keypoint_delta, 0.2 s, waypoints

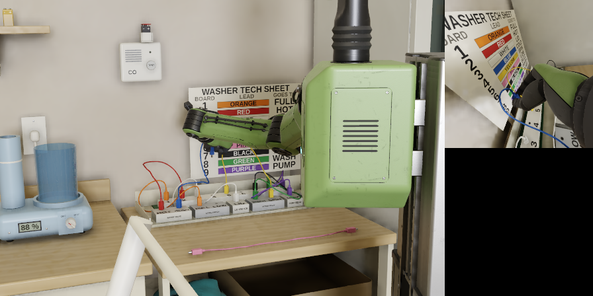R -36 354 1855, -28 62 73, 93 -1 36, 1, tips 16 35 125, 16 58 126, 7 44 67, -10 42 59. Base. Camera 542, 0 19 98, 100 1 0

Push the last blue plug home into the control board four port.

R500518500504500502496500498t501508498i501492498m500500499r500500499 B500500500
